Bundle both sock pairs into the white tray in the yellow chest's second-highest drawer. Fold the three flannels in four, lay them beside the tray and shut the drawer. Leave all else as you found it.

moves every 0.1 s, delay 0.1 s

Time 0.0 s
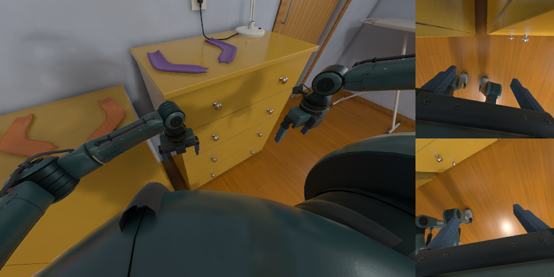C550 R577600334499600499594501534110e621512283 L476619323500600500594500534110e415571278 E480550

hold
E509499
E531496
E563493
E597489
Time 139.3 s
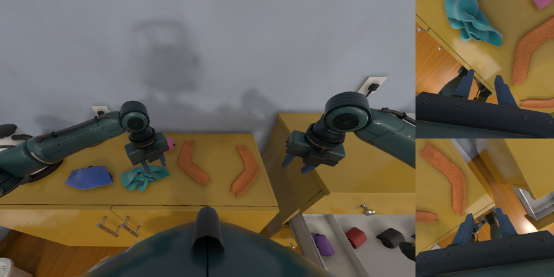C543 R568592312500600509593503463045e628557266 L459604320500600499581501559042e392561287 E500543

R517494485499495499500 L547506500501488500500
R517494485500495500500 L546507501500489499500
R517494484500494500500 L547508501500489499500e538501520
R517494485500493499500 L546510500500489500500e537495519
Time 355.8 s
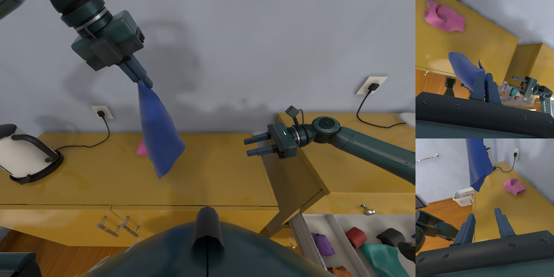C543 R530583326406534499499500600040e627559266 L464537335531591528594466508004e389522285 E500543

L500500500500515500500
L500500500500515500500
L500500500500514500500
L501500500501514500500
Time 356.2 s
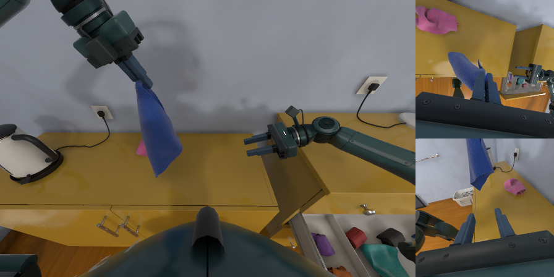C543 R530583326406534499499500600040e627559266 L464537335536591520593466488004e390523286 E500543

L500500500501514500500
L500500499500515500500
L500500500500515500500
L500500500500513500500
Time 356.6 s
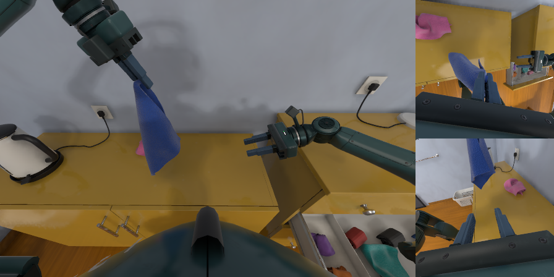C543 R530583326406534499499500600040e627559266 L464537334539591513589466468004e390525287 E500543

L500500500500508500500
hold
hold
hold
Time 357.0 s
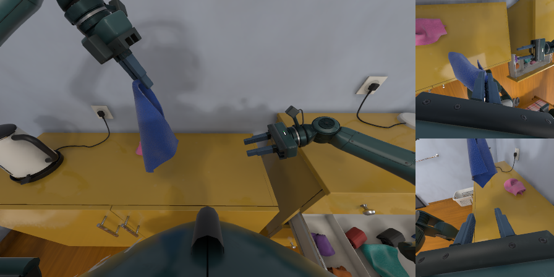C543 R530583326406534499499500600040e627559266 L464537334541591508584466457004e392526289 E500543

hold
hold
hold
hold
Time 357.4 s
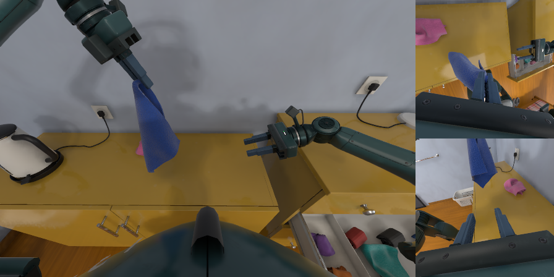C543 R530583326406534499499500600040e627559266 L464537334541591508584466458004e392526289 E500543

hold
hold
hold
hold
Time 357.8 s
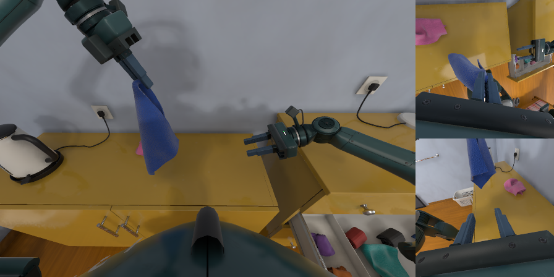C543 R530583326406534499499500600040e627559266 L464537334541591508584466458004e392526289 E500543

hold
hold
hold
hold
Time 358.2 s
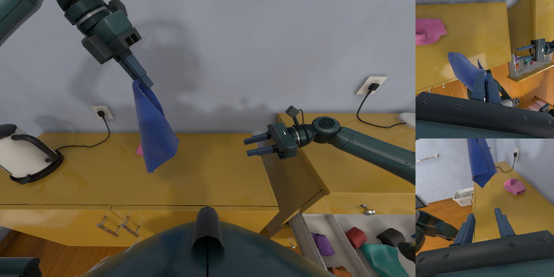C543 R530583326406534499499500600040e627559266 L464537334541591508584466458004e392526289 E500543

hold
hold
hold
hold
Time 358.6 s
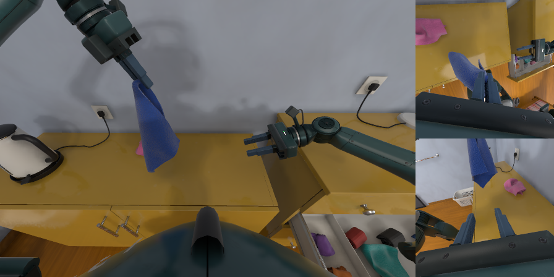C543 R530583326406534499499500600040e627559266 L464537334541591508584466458004e392526289 E500543

hold
hold
hold
hold
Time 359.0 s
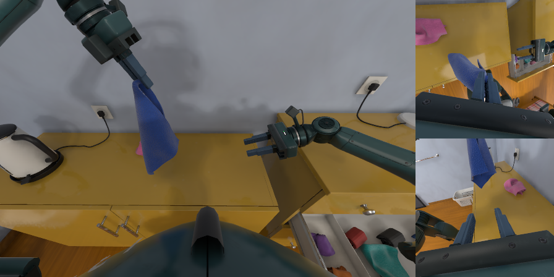C543 R530583326406534499499500600040e627559266 L464537334541591508584466458004e392526289 E500543

hold
hold
hold
hold
